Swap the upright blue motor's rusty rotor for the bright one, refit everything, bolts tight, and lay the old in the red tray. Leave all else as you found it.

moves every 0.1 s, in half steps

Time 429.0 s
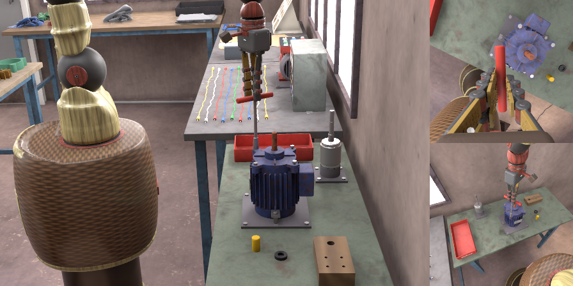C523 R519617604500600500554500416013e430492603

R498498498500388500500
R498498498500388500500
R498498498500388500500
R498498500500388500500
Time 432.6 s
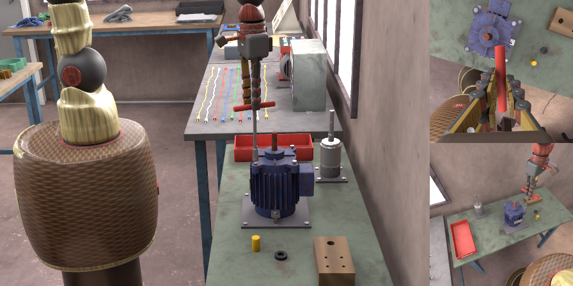C523 R517614578500600500519500402013e428492597

R498498500500612500500
R498498500500612500500
R498496500500612502500
R498496500500612500500
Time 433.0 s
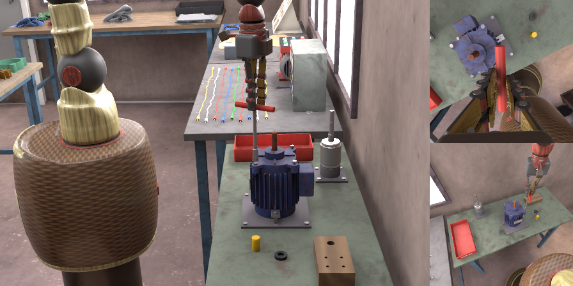C523 R517614578500600500442500419013e429492597

R496496499500612500500
R496496499500612500500
R498496500500614500500
R498496500500612500500
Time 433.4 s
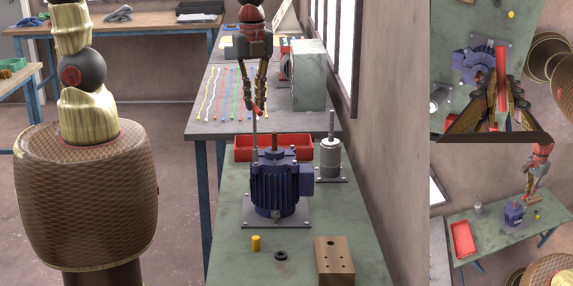C523 R517614578500600500403500477013e429492597

R498496500500612500500
R498496500500604500500
R498496500500568500500
hold
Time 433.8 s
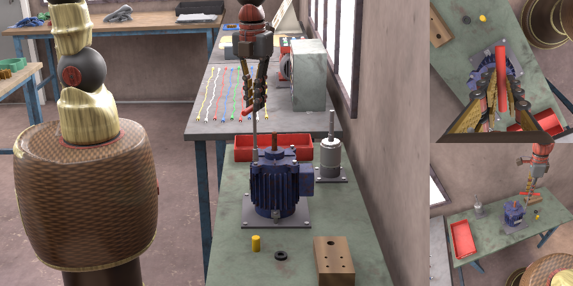C523 R517614578500600500414500551013e429492597

hold
hold
R496502501500500500500
R496508499
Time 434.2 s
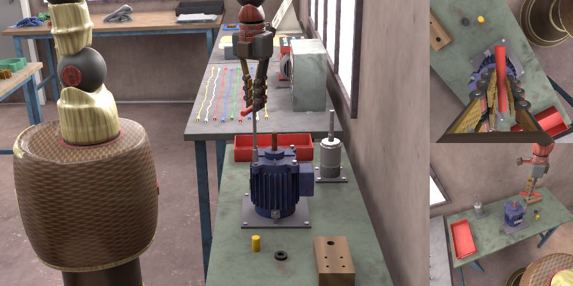C523 R517615578500600500417500555013e429492597

R496512499
R498512500
R498508500
R498500500
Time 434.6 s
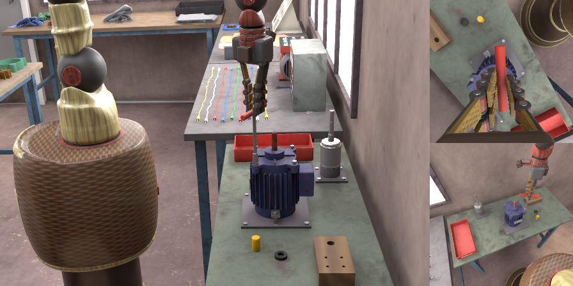C523 R517617578500600500417500555013e430492597

hold
hold
R498498500500456500500
R498498500500410500500
R498498500500390500500
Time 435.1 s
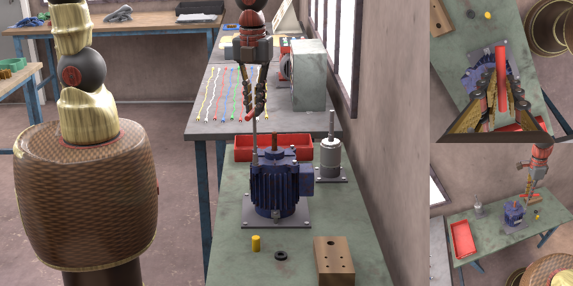C523 R517617578500600500404500527013e430493597

R498498500500390500500
R498498500500390500500
R498498500500390500500
R498498500502390500500
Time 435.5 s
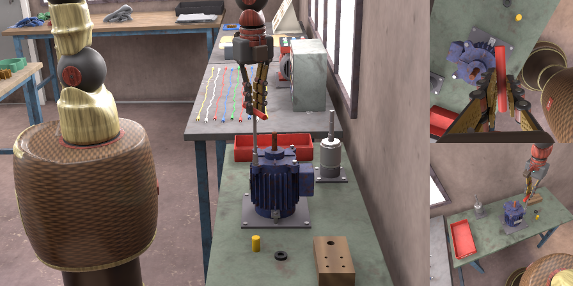C523 R517617578500600500414500449013e430493597

R498498500502390500500
R496498501500388500500
R496498501500388500500
R498498500500390500500
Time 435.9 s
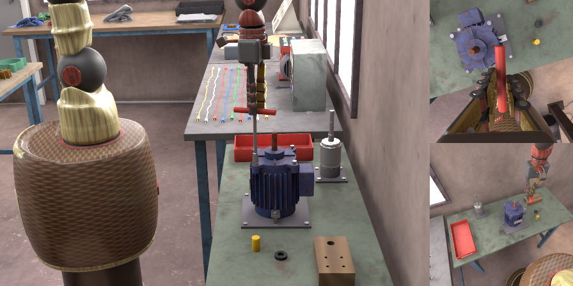C523 R517617578500600500468500405013e430492597

R498498500500390500500
R498498500500388500500
R498498500500388500500
R498498500500390500500
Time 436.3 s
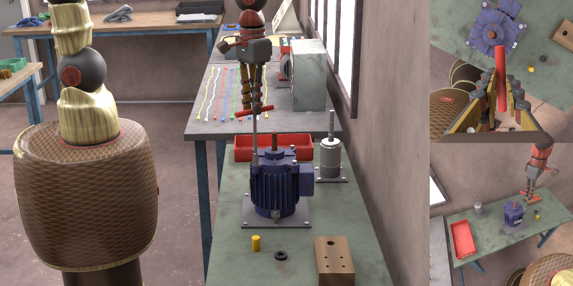C523 R517617578500600500555500417013e430493597

R498498500500390500500
R498498500500390500500
R498498498500388500500
R498498498500388500500
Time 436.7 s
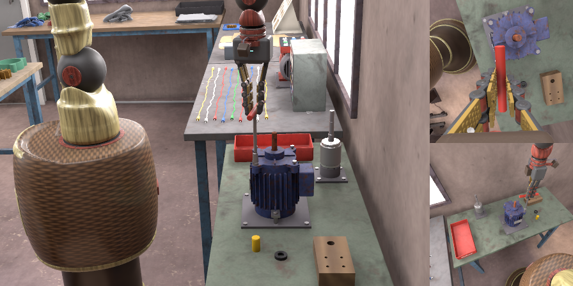C523 R517617578500600500596500472013e430493597

R496498499500390500500
R496498501500390498500
R498498500500390498500
R498498500500388500500
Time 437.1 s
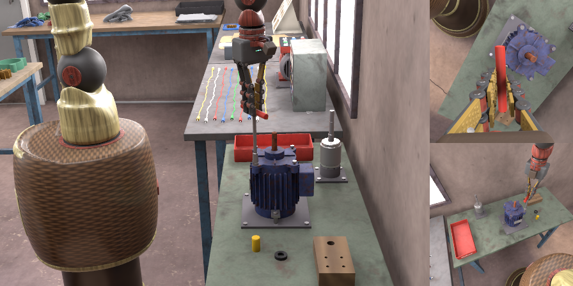C523 R517617578500600500581500559013e430493597

R498496500500396500500
R498486500500434500500
R498474500500482500500
R498476500500542500500
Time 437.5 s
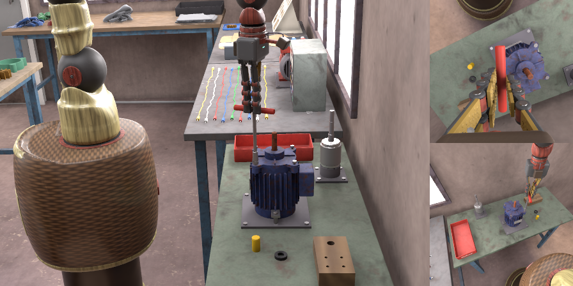C523 R517615578500600500544500590014e429492597

R496488501500588498500
R496498501500608500500
R498496500500612500500
R500496500500612500500
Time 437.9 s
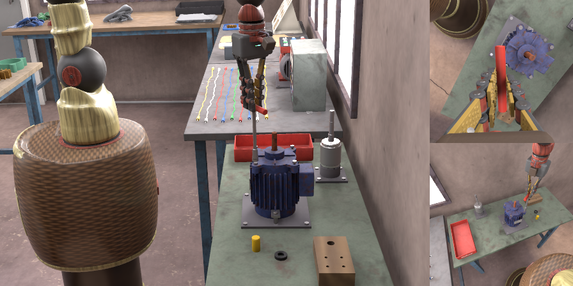C523 R517614578500600500592500539013e429492597

R498496500500612500500
R498496500500612500500
R498496498500612500500
R498496500500612502500
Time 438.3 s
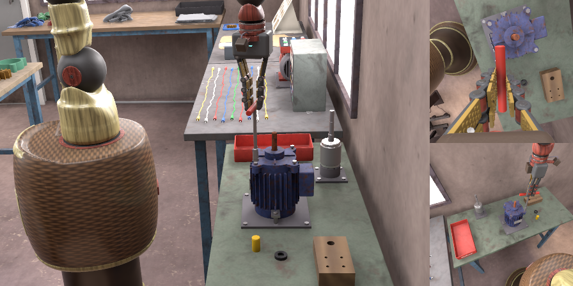C523 R517614578501600500591499459013e428492597

R498496500500612502500
R498496500500612500500
R496498501500612500500
R496496501500612500500
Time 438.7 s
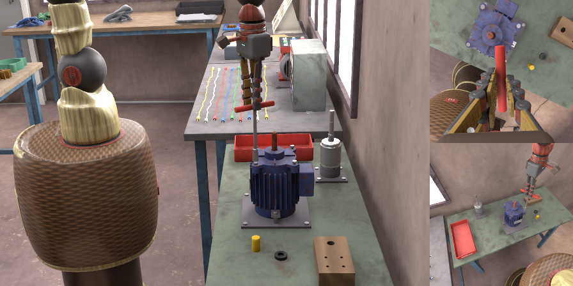C523 R517614578500600500542500409013e429492597

R498496500500612500500
R498496500500612500500
R498496500500612500500
R498496500500612500500
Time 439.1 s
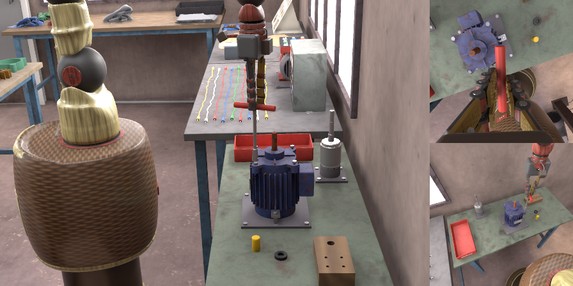C523 R517614578500600500462500407013e429492597

R498496500500612500500
R498496500500612500500
R498496498500614500500
R496496499500614500500
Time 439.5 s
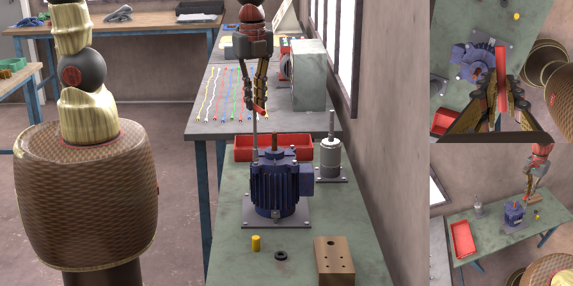C523 R517614578500600500403500474013e429492597

R496496501500612500500
R498496500500612500500
R498496500500612500500
R498498500500612500500
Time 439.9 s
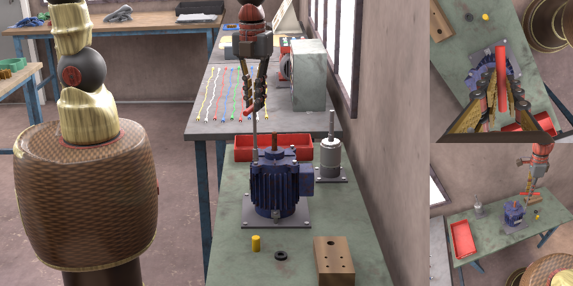C523 R517614578500600500415500553013e429492597

R498498500500604500500
R498496500500568500500
hold
hold
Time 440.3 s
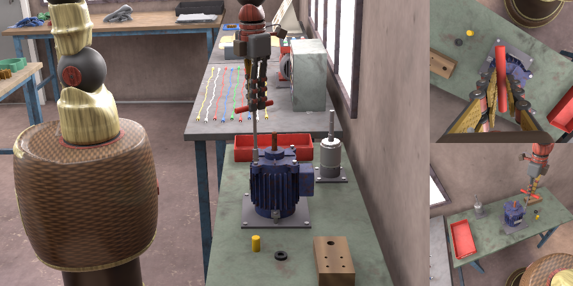C523 R517614578500600500452500588013e429492597

R496496501500500500500
hold
hold
R498500500
R496506499
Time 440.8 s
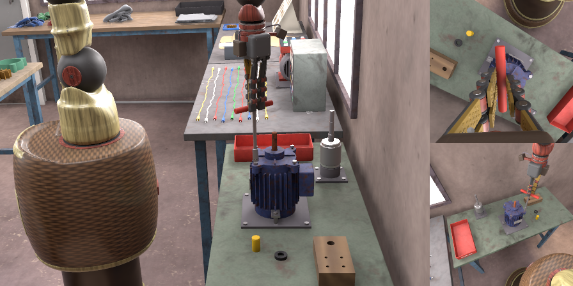C523 R517614578500600500452500588013e429492597

R496512499
R498514498
R498508500
hold
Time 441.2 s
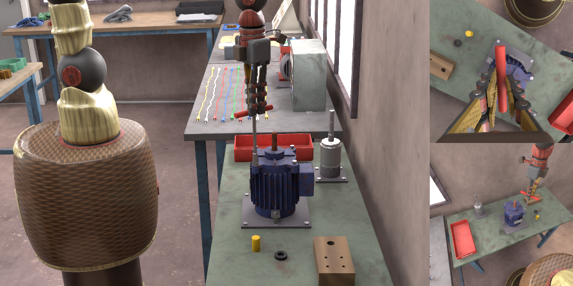C523 R517617578500600500452500588013e430492597

hold
R498498500500454500500
R498498500500410500500
R500498500500390500500
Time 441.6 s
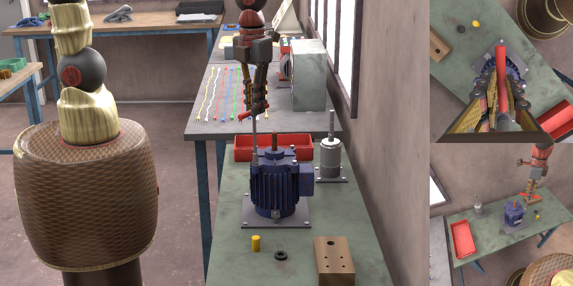C523 R517617578500600500421500561013e430493597

R498498500500388500500
R498498500500386500500
R498498500500388500500
R498498500502388500500
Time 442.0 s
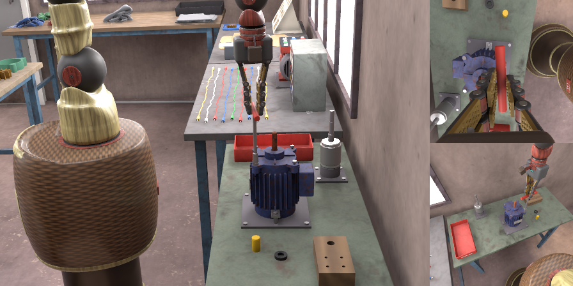C523 R517617578500600500401500483013e430493597

R498498500502388500500
R496498501500388500500
R496498501500388500500
R498498500500388500500
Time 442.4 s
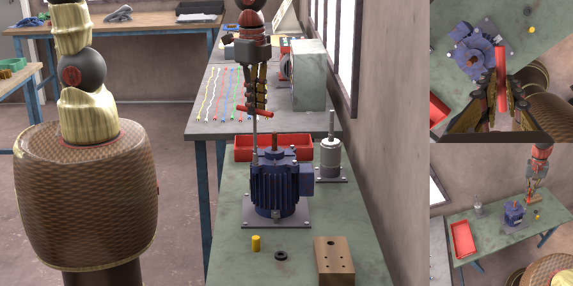C523 R517617578501600500445500416013e430492597

R498498500500388502500
R498498500500386502500
R498498500500386500500
R496498501500388500500
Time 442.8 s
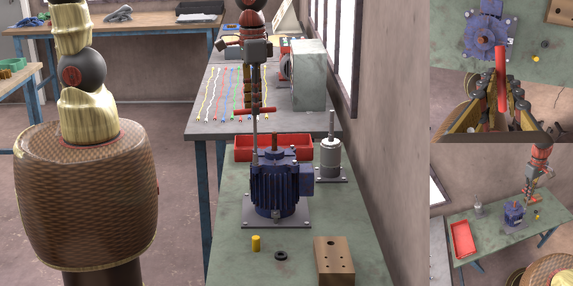C523 R517617578500600500514500401013e430493597

R496498501500388500500
R498498498500388500500
R498498498500388502500
R498498500500388500500
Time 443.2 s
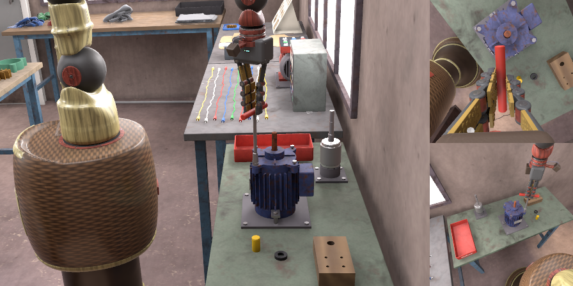C523 R517617578500600501587500451013e430493597

R498498500498386500500
R498498500498386500500
R498498500500388500500
R498498498500388500500
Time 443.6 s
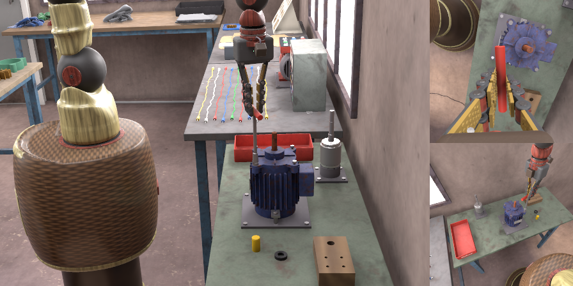C523 R517617578500600500598500521013e430493597

R498498498500388498500
R498498500500388498500
R498496500500396498500
R498484500500432500500
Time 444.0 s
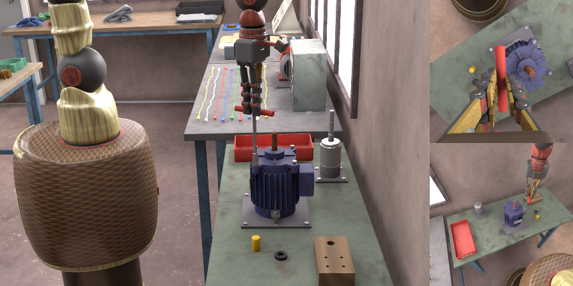C523 R517617578500600500553500585013e430493597

R498474500500482500500
R498474500500542498500
R496486501500588498500
R496496501500608500500
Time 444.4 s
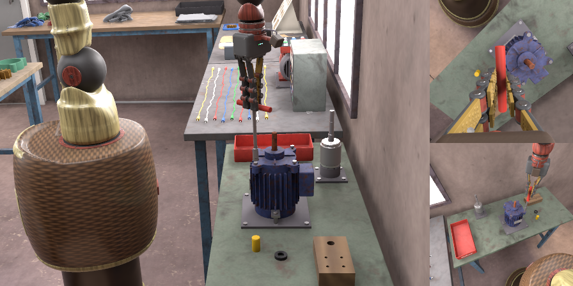C523 R517614578501600500576500565013e428492597

R498498500500610502500
R500498500500612502500
R498498498500612500500
R496496499498612500500
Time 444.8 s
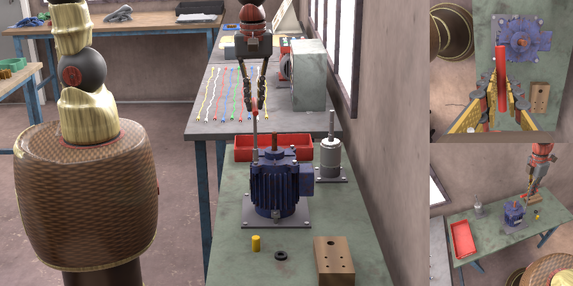C523 R517614578500600500600500499013e429492597

R496496501498612500500
R498496502500612500500
R498496500500612500500
R498496498500612500500
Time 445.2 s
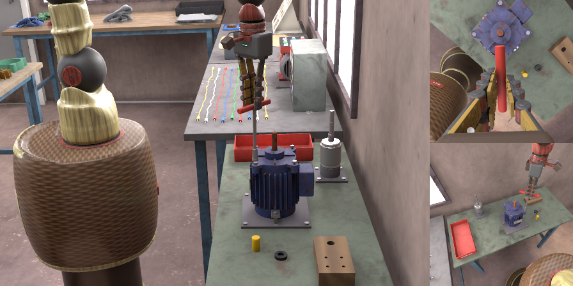C523 R517614578500600500560500420013e429492597

R498496500500612500500
R498496500500612500500
R498496500500612500500
R498496500500614500500
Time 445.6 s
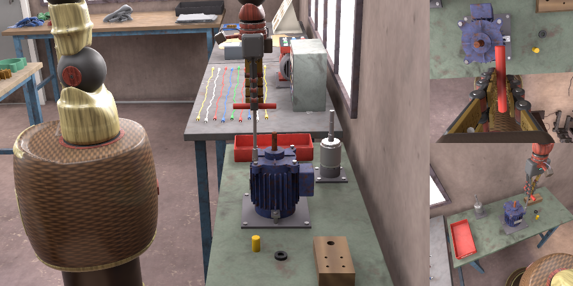C523 R517614578500600500492500400013e429492597

R496496501500614500500
R496496501500612500500
R498496500500612500500
R498496500500612500500
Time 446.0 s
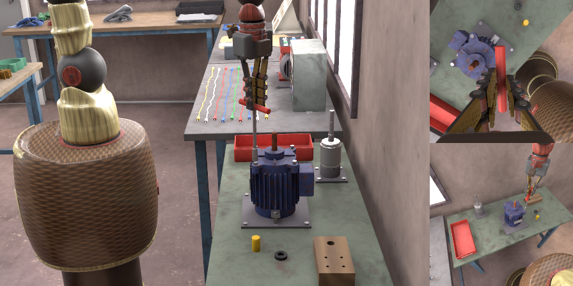C523 R517614578500600500416500446013e429492597

R498498500500612500500
R498498500500612500500
R498496500500612500500
R498496500498612500500
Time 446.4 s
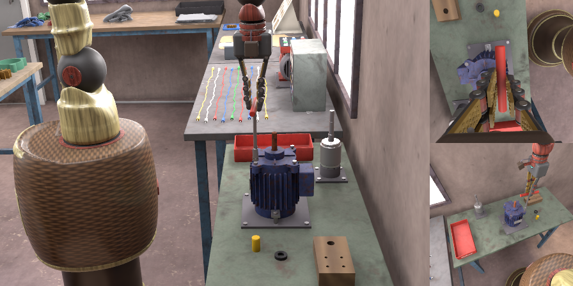C523 R517614578500600500403500525013e429492597

R496496501498612500500
R496496501500612500500
R498496500500606500500
R498496498500568500500
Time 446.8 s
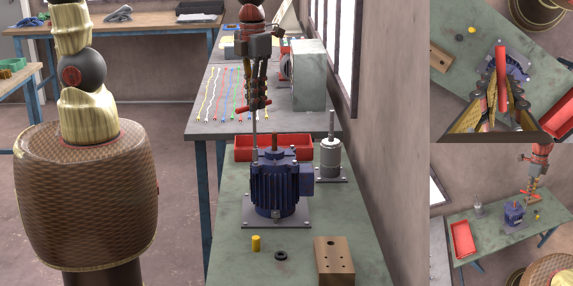C523 R517614578500600500442500582013e429492597

hold
R498496500500504500500
hold
hold
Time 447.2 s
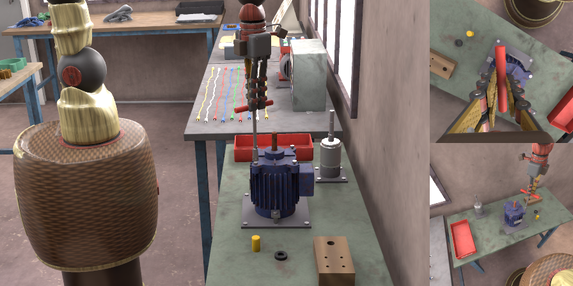C523 R517614578500600500452500588013e429492597

R496500501
R496506499
R496512499
R498516500
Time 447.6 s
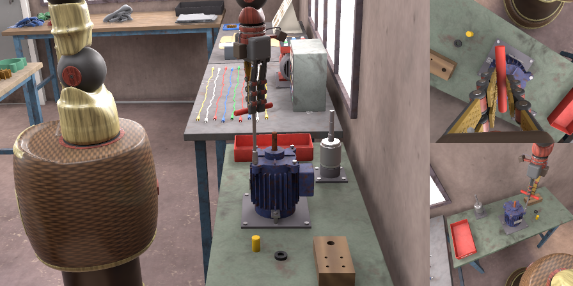C523 R517616578500600500452500588013e430492597

R498510500
hold
hold
R498498500500454500500
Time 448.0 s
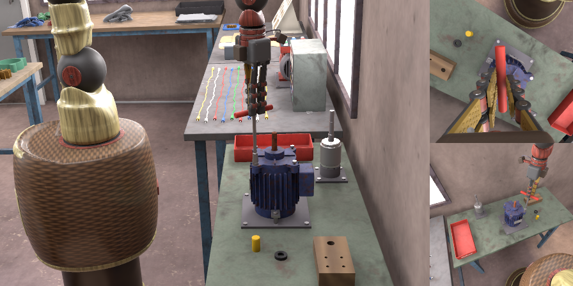C523 R517617578500600500452500588013e430493597

R498498500500410500500
R498498500500390500500
R498498500502388500500
R498498500502388500500
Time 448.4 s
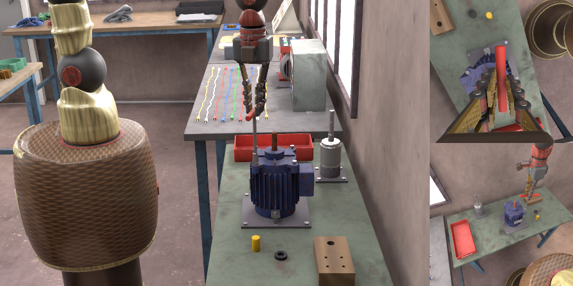C523 R517617578500600500403500524013e430493597

R498498500502388500500
R498498500502388500500
R496498501502388500500
R496498501502388500500
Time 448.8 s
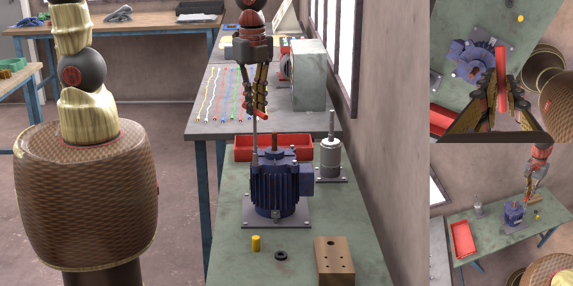C523 R517617578501600500416500445013e430493597

R498498502500386500500
R498498502500386502500
R498498500500388502500
R496498501502388502500
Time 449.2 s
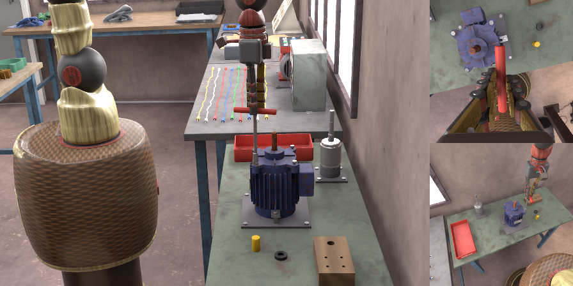C523 R517617578500600500483500401013e430493597

R496498499500388500500
R496498501500388500500
R498498500500388502500
R498498500500388502500
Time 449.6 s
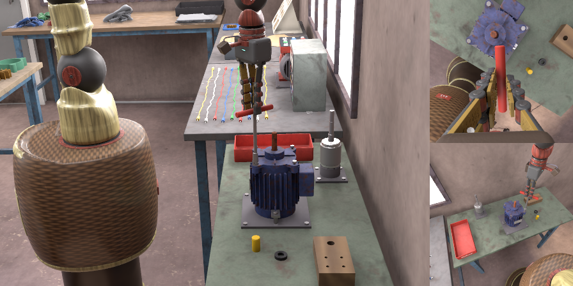C523 R517617578501600500552500415013e430493597

R498498500500388502500
R498498500500388500500
R496498501500386500500
R496498499500386500500
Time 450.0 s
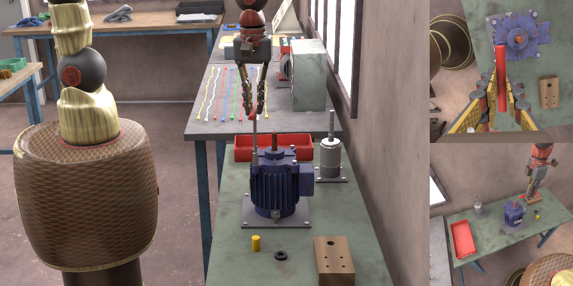C523 R517617578500600500598500481013e430493597

R498498498500388500500
R498498500500388500500
R498498500498388498500
R498498500500388498500
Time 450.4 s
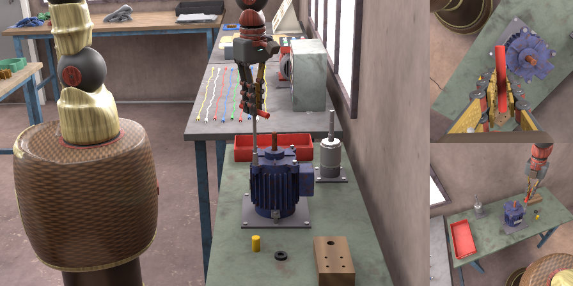C523 R517617578500600500575500566013e430493597

R498496500500396498500
R498484500500432500500
R498474500500482500500
R498474500500542498500
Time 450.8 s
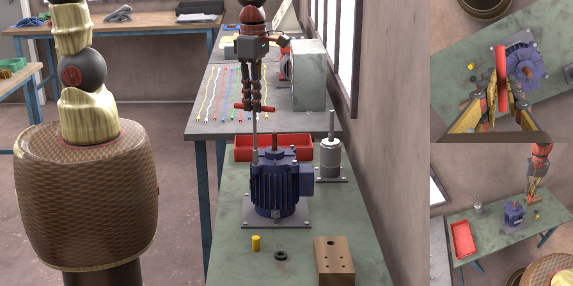C523 R517615578499600500544500590014e429492597

R498488500500586498500
R496496501500608500500
R498498498500612502500
R500496498500612500500
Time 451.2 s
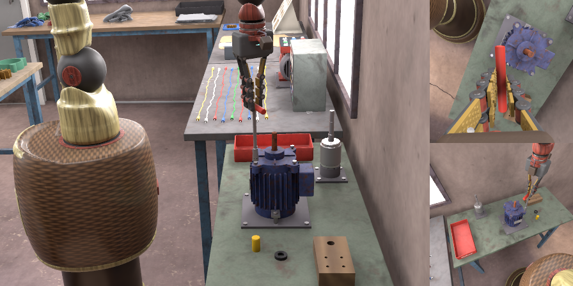C523 R517614578500600500592500539013e429492597

R498496500498612500500
R496496501498612500500
R496496501500612500500
R498496500500612500500
